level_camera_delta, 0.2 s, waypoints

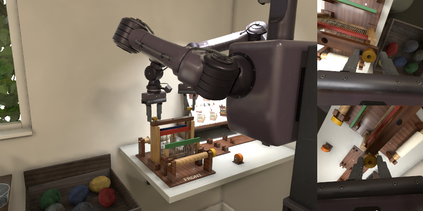R 155 254 1129, 1 100 0, -96 0 26, 29. L -20 281 1032, 0 100 0, -76 1 -65, 46. Base. Camera 537, 0 21 98, 100 0 0

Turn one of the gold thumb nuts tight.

R501508501500500500471 L502499500 B500500500
